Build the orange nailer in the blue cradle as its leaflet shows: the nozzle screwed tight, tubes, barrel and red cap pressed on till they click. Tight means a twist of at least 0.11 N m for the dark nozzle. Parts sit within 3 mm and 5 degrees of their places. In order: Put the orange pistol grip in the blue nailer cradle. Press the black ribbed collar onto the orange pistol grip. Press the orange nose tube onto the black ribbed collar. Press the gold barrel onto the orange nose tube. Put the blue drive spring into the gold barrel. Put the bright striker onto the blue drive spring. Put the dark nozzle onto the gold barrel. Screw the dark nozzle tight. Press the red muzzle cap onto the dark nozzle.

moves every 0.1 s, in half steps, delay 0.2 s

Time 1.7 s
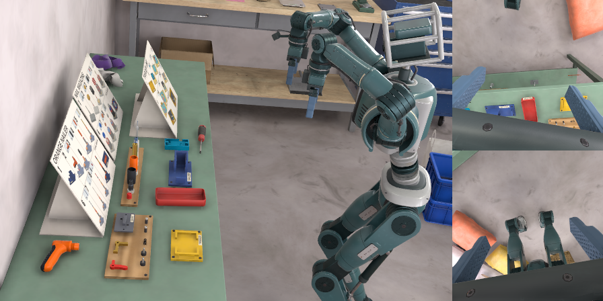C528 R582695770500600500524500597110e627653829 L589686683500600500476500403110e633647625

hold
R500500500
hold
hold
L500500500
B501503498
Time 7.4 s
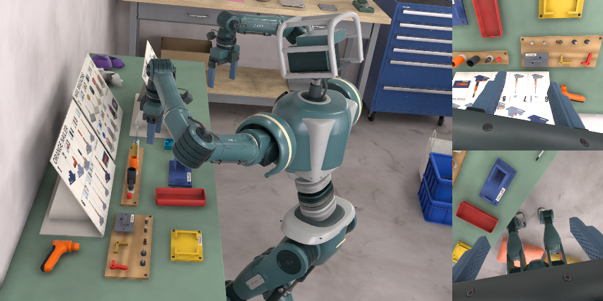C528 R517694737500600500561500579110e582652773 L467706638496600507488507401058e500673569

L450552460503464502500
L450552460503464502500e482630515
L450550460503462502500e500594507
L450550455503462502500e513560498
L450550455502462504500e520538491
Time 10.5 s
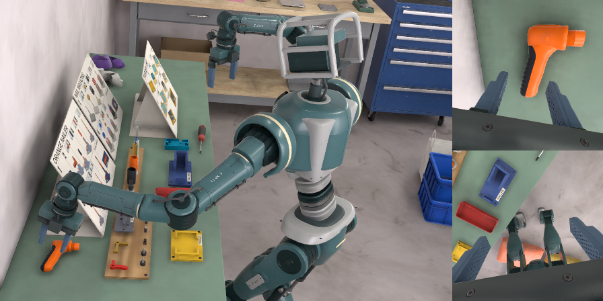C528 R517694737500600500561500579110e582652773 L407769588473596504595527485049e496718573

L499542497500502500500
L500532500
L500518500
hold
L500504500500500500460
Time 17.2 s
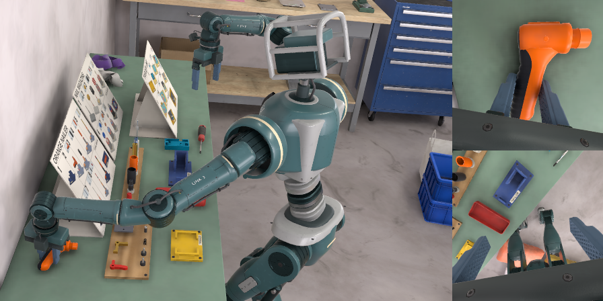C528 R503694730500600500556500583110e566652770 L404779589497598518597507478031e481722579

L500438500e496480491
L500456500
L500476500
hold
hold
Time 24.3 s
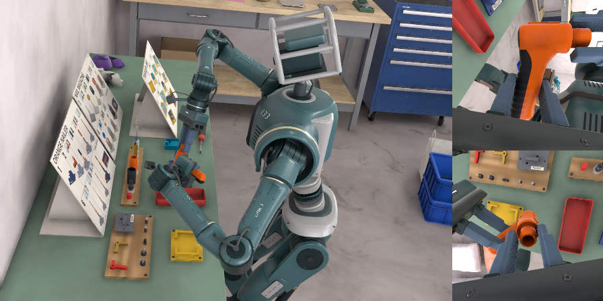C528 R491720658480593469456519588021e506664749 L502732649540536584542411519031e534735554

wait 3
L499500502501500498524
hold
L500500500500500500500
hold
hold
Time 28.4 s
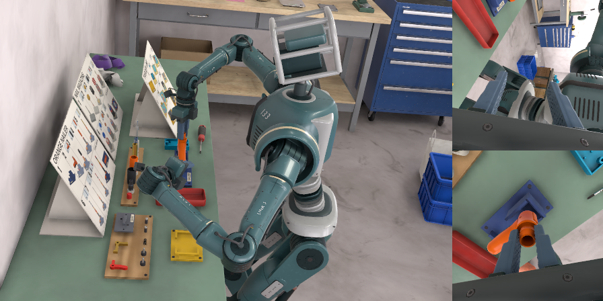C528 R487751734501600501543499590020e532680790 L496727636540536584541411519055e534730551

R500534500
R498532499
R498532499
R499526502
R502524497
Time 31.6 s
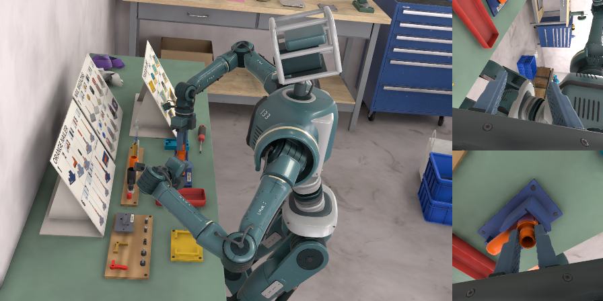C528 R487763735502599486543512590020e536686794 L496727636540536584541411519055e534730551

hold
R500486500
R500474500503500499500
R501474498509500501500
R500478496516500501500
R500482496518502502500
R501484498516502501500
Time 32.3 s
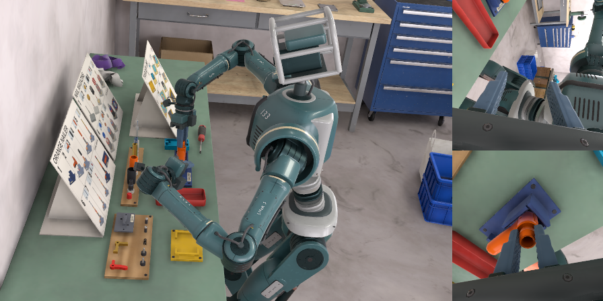C528 R487758735501600491543508590020e535684793 L496727636540536584541411519055e534730551

R502490501509500501500
hold
R500500500
hold
hold
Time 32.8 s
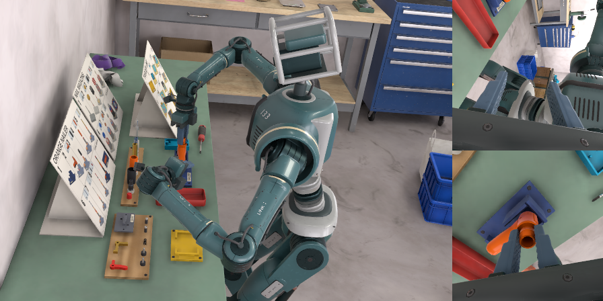C528 R487755734501600500543500590020e532682791 L496727636540536584541411519055e534730551

hold
R499506497501496503500
R500514496500494504500
R502520497500494504500e498502499
R500522500e497500498
R498520499
R498520499
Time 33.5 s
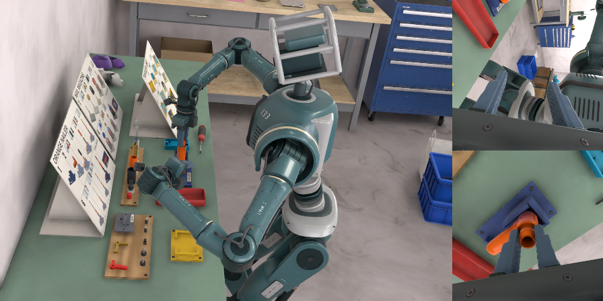C528 R487759734498600500540501592020e532682791 L496727636540536584541411519055e534730551

R500518500
R500516500
hold
hold
hold
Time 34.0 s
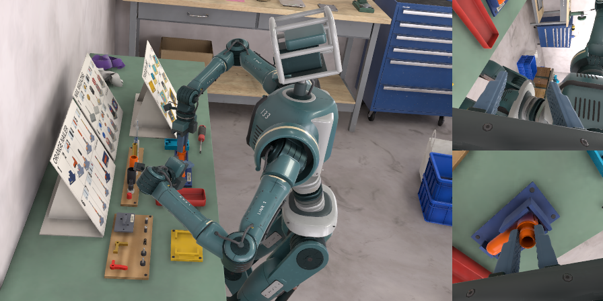C528 R487763734498600500540501592020e531684790 L496727636540536584541411519055e534730551

R500504500500500500514
hold
hold
hold
hold
R500502500
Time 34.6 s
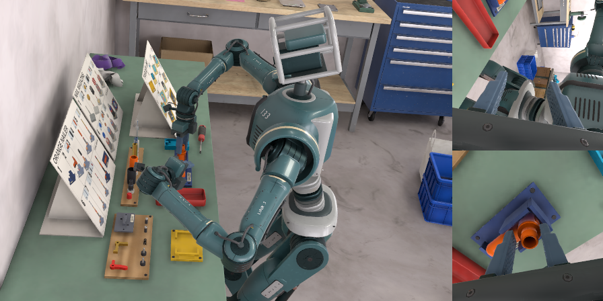C528 R487764734498600500540500592034e531684790 L496727636540536584541411519055e534730551

hold
hold
R500476500500500500511
R495452497500502500500
R473446479500508500500
R449454457501516498500
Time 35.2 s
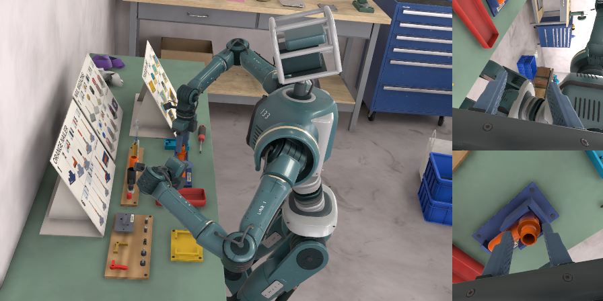C528 R487759733498600500540501592045e531682790 L496727636540536584541411519055e534730551

R430472438499522497500
R421492430498526499500
R420502432500528500500e429496421
R418502431500528500500e435498415
R418504428500526500500 L500500500
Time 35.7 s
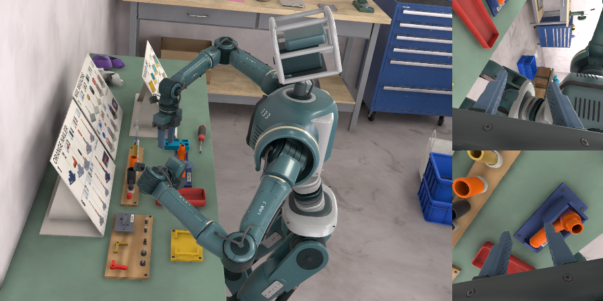C528 R469752718499600501558500581045e515679774 L496727636540536584541411519055e534730551

R419506429500526500500
R424518437500524500500
R435534446498522499500
R458544465499514502500
R482544487
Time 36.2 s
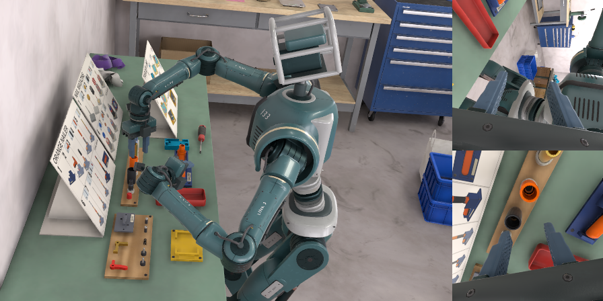C528 R448756700501600500576499565045e501684750 L496727636540536584541411519055e534730551

R496530500
hold
hold
R500500500
R500502500
R503516499
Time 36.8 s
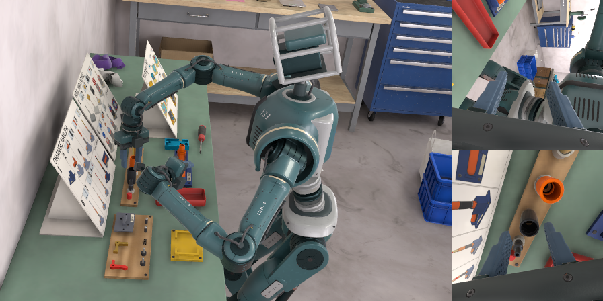C528 R446762698500600500577500564045e499688747 L496727636540536584541411519055e534730551

R506532499
R506542499
R503544499
R500542500
R500534500
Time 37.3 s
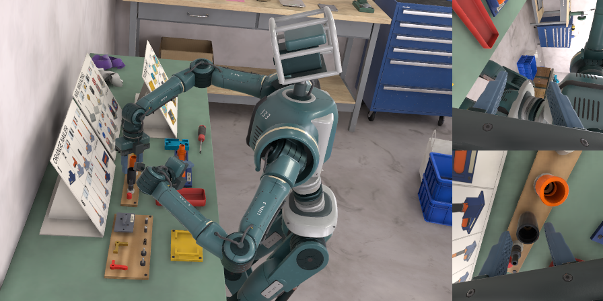C528 R447769698500600500577500564045e499691747 L496727636540536584541411519055e534730551

R500520500
hold
hold
R500500500500500500460
R500500500500502500460
R500500500500502500460
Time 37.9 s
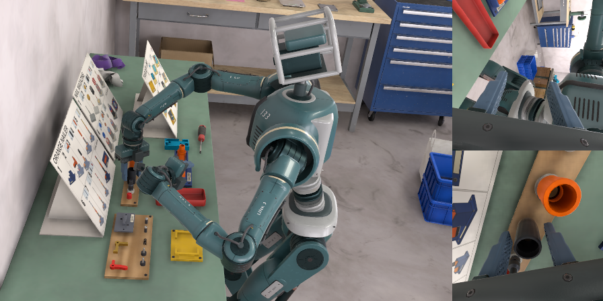C528 R447775698500600500577500564045e499695746 L496727636540536584541411519055e534730551

R500500500500500500464
hold
hold
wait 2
R502474501
R509450505
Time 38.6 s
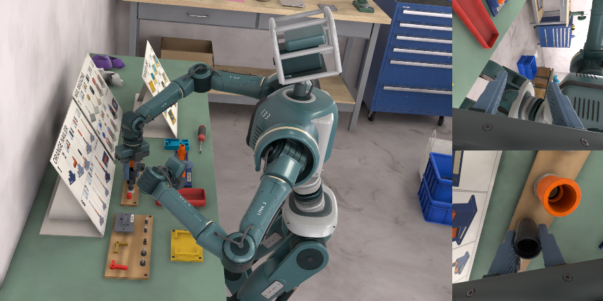C528 R447775698500600500577500563030e499695746 L496727636540536584541411519055e534730551

R526434523e514450542
R546432543e525442562
R560436556
R570444562
R573448564
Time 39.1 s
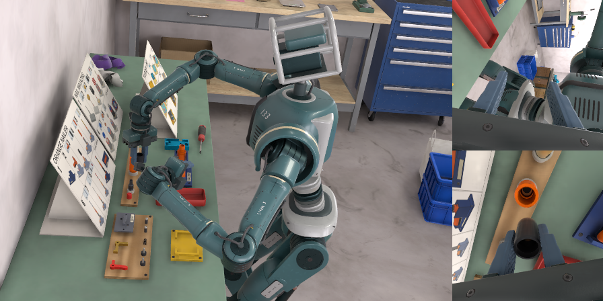C528 R454761704499600500577500563030e502685754 L496727636540536584541411519055e534730551

R573448564
R573448564
R573452564
R574464567
R570480565
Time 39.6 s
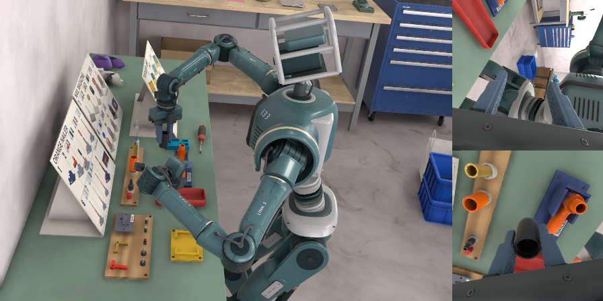C528 R475745723499600500577501563030e521675780 L496727636540536584541411519055e534730551

R553504547e555504544
R533522527
R514520511
hold
hold
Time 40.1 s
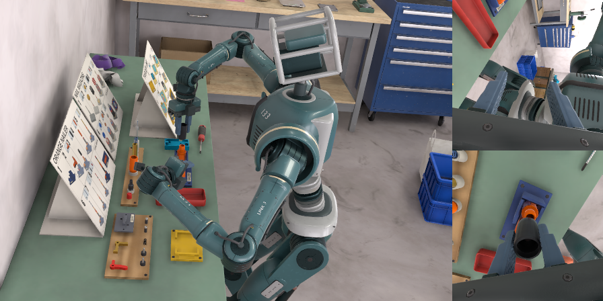C528 R487746733500600500577500563030e534676790 L496727636540536584541411519055e534730551

hold
R501516503
R502534504
R501536503
R500528500
R500524500
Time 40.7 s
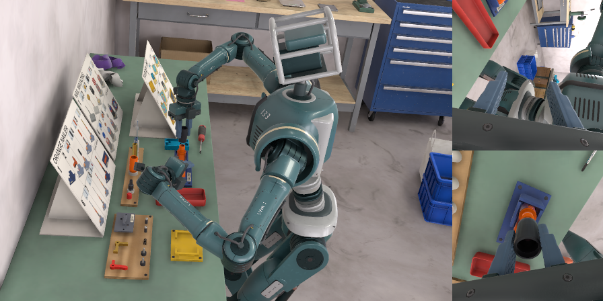C528 R487751734500600500577500563030e533679791 L496727636540536584541411519055e534730551

R500526500
R500530500
R500530500
R500528500
R500530500
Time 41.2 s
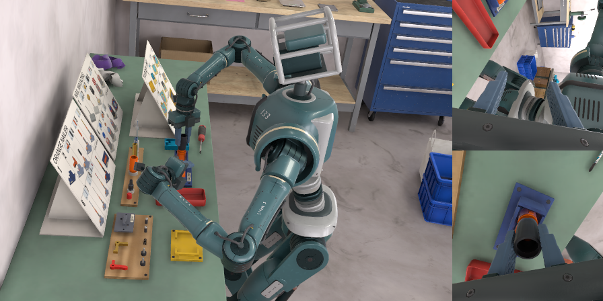C528 R487758734500600500577500563030e531681790 L496727636540536584541411519055e534730551

hold
R502528501
hold
hold
R502518501
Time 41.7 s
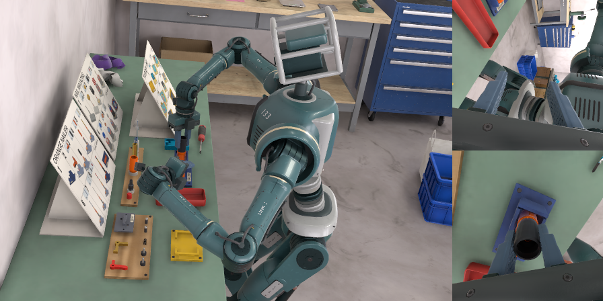C528 R487759734500600501577500564030e531682790 L497727636540536584542411519055e534730551

R502508501
R502500501e503492502
R502492501
hold
R500494500
hold
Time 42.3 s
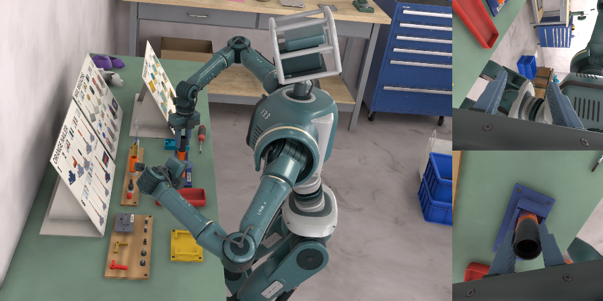C528 R487758734500600500577500563030e532681790 L496727636540536584541411519055e534730551

hold
R500504500
R500510500500500500512
hold
hold
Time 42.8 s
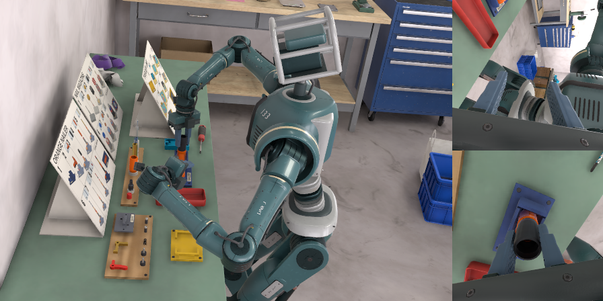C528 R487758734500600500577500563030e531681790 L496727636540536584541411519055e534730551

hold
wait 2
R500480500
R500456500
R500432500
R497418498
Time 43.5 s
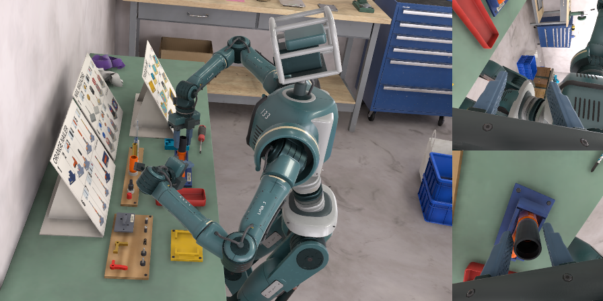C528 R487756734500600500577500563042e532680791 L496727636540536584541411519055e534730551

R477424488
R454446476e468468468
R432482465
R421512461
R419534459
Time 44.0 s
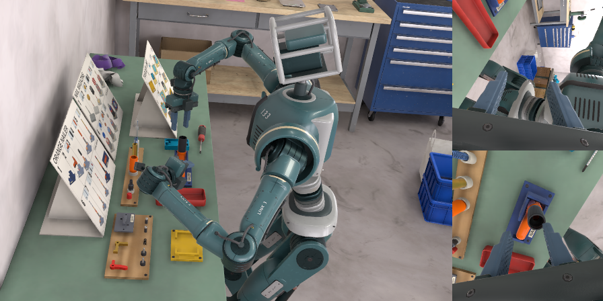C528 R480738731500600500577500563042e527673785 L496727636540536584541411519055e534730551

R419544459
R422548459
R424548460
R424546463
R431544467e455528432
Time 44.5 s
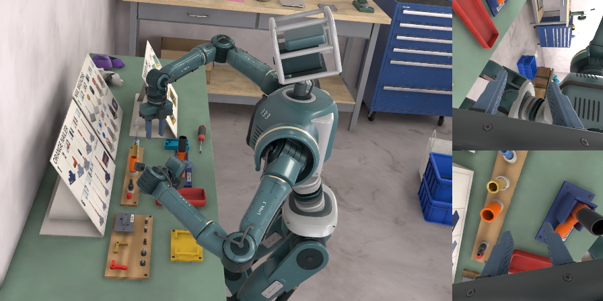C528 R459748720501600500577499563042e510679768 L496727636540536584541411519055e534730551

R454540476
R475536487
R490524496
hold
hold
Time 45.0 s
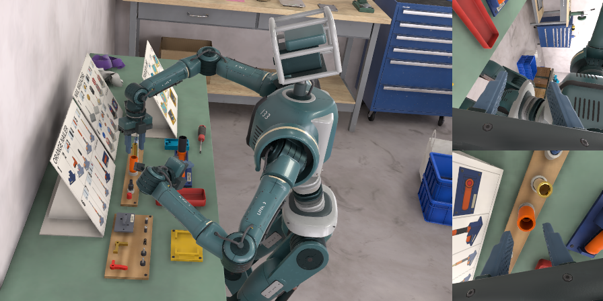C528 R446758713500600500577499563042e503685757 L496727636540536584541411519055e534730551

hold
R499516502
R499534502
R500544500
R500546500
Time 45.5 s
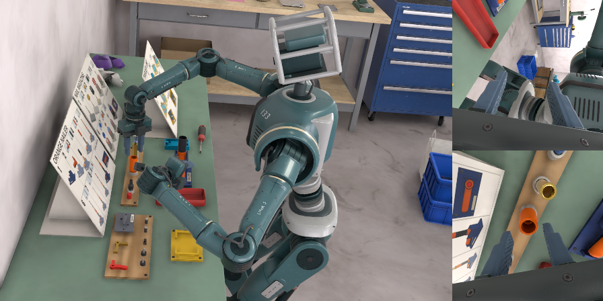C528 R446761713500600500577500563042e503687757 L496727636540536584541411519055e534730551

R500542500
R502536501
R500520500
hold
hold
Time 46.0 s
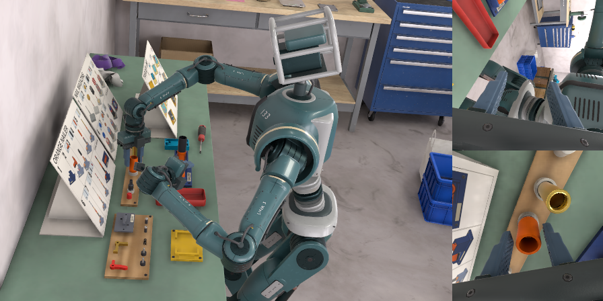C528 R446772713500600500577500563042e502692756 L496727636540536584541411519055e534730551

R500498500500500500460
R500500500500500500460
R500500500500500500463
hold
hold
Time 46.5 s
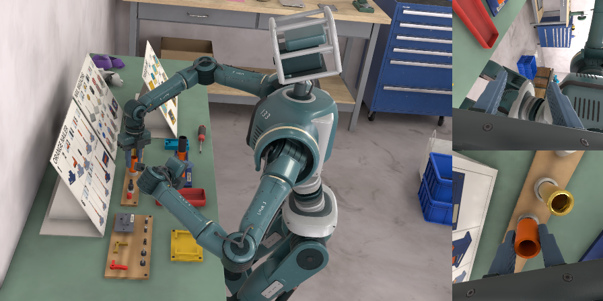C528 R446772713500600500577500563029e502692756 L496727636540536584541411519055e534730551

hold
R500474500
R503448502
R514424508
R528412515
R550414526
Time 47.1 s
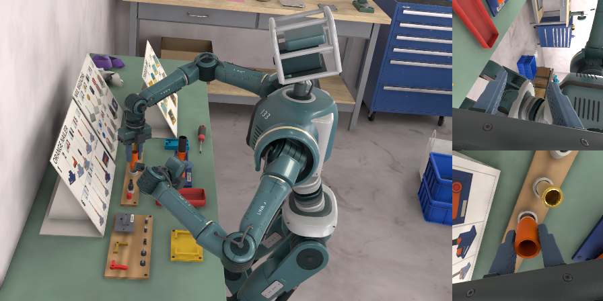C528 R447762714500600500577500564029e504687759 L496727636540536584541411519055e534730551

R569426533e547448562
R577432538e554452564
R579434539e560460563
R579434539
R579438539
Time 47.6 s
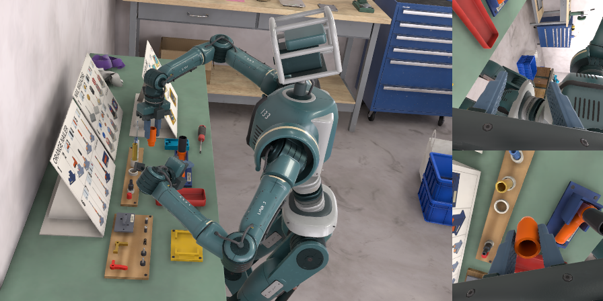C528 R465741723499600500577501563029e517673775 L496727636540536584541411519055e534730551

R582454542
R582474542
R563502532
R538520519
R516520508
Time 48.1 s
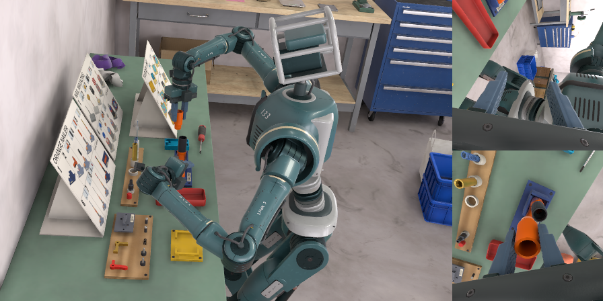C528 R485732733499600500577501564029e534672790 L496727636540536584541411519055e534730551

hold
hold
hold
R500516500
R500532500e497506501
R500534500e497506501
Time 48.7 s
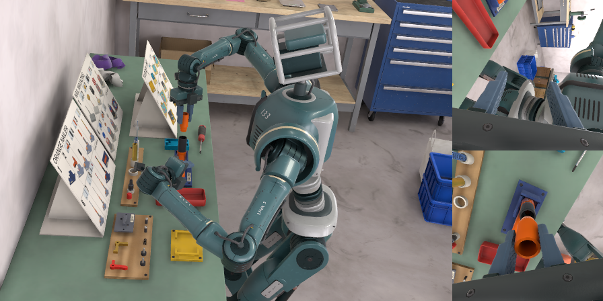C528 R487734734500600500577500563029e535673791 L496727636540536584541411519055e534730551

R500528500e497508501
R500526500e496508500
R500524500
R500524500
R500526500
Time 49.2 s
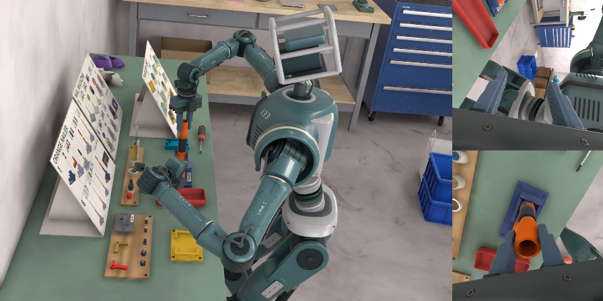C528 R487743734500600500577500563029e534675791 L496727636540536584541411519055e534730551

R500526500
R503528499
R500530500
hold
hold
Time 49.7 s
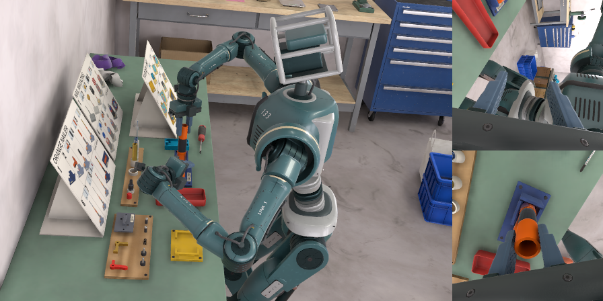C528 R487746734499600501577500564029e534677791 L497727636540536584542411519055e534730551

hold
R502516501
R502506501
R502498501
R500492500
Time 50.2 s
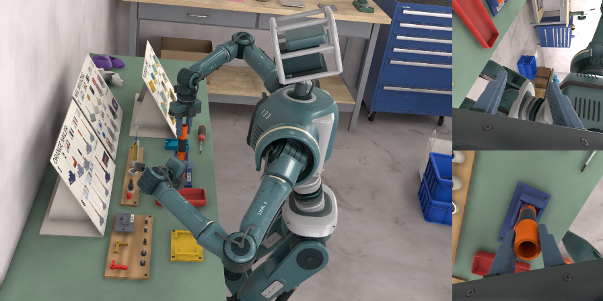C528 R487746734500600501577500564029e534677791 L496727636540536584541411519055e534730551

R500490500
hold
hold
hold
R500506500
R500510500500500500511
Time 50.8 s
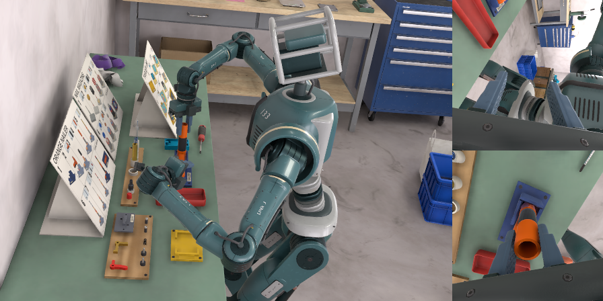C528 R487745734500600500577500563029e534677791 L496727636540536584541411519055e534730551

R500508500
hold
hold
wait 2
R500480500
R500454500
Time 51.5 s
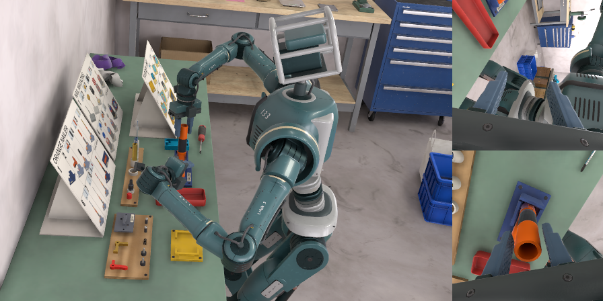C528 R487747734500600500577500563040e534677791 L496727636540536584541411519055e534730551

R500430500e511470497
R496418500501500498493e509464494
R474424496e492468483
R449444492e472476473
R429484489500500500500e456488465
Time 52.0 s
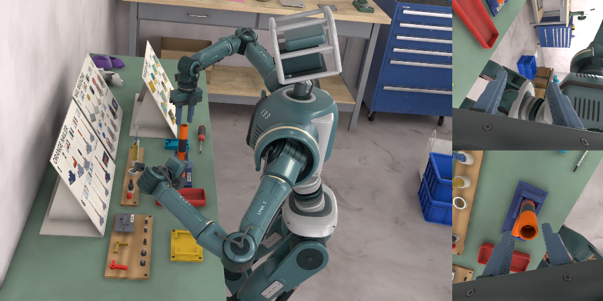C528 R486731734500600500577500563033e535670789 L496727636540536584541411519055e534730551

R417524486e445502459
R416550488
R420560488
R425564489
R425564489
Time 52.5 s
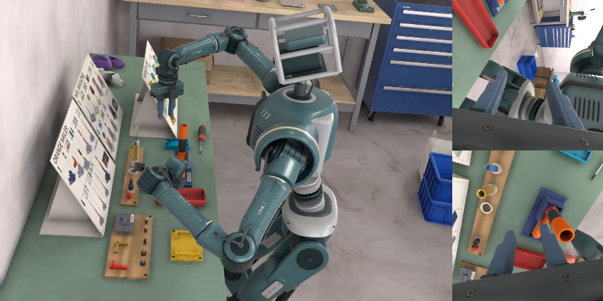C528 R466733731501600500577499563033e521672778 L496727636540536584541411519055e534730551

R426562490
R434558490
R455552493
R474542496
R490524501
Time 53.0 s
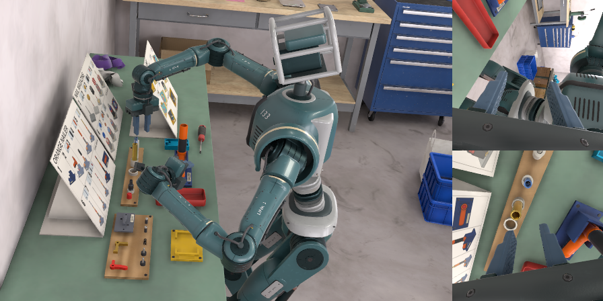C528 R448749728501600500577499563033e509681767 L496727636540536584541411519055e534730551

hold
R500502500
hold
R500504500
R500518500
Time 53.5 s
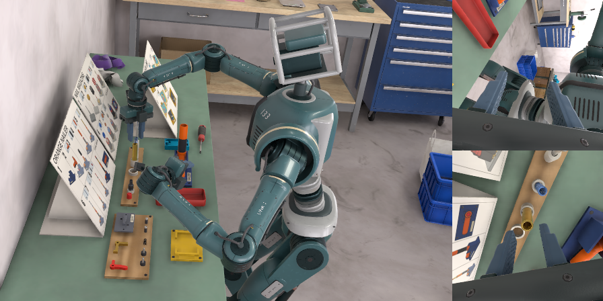C528 R445753728500600501577500563033e508683766 L496727636540536584541411519055e534730551

R499534502
R499544502
R500546500e494516494
R501542498
R500534500
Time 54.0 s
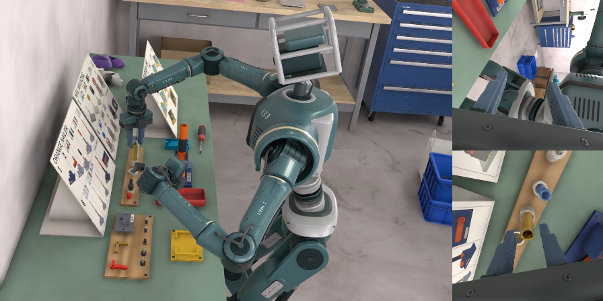C528 R445762728500600501577499563033e507687765 L496727636540536584541411519055e534730551

R500522500
hold
hold
R500498500500500500467
hold
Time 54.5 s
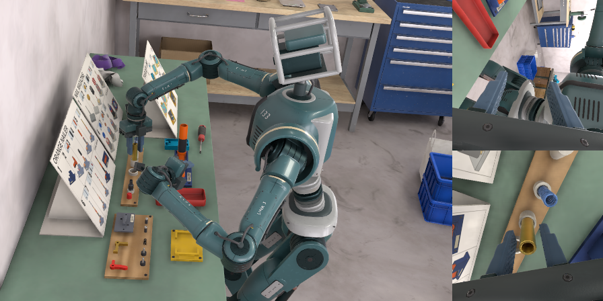C528 R445767728500600501577500563033e506689764 L496727636540536584541411519055e534730551

hold
hold
hold
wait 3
R500478500
R500452500
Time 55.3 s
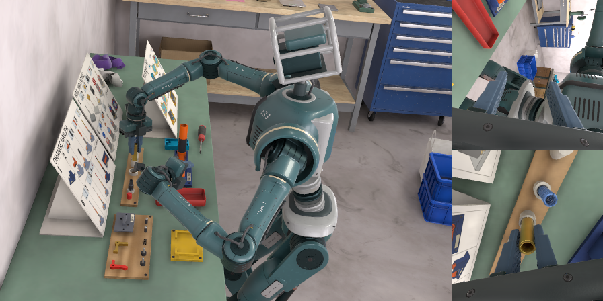C528 R445766728500600501577500563018e506689764 L496727636540536584541411519055e534730551

R502426501
R511412502
R530410505
R550416507
R562420510e543452541
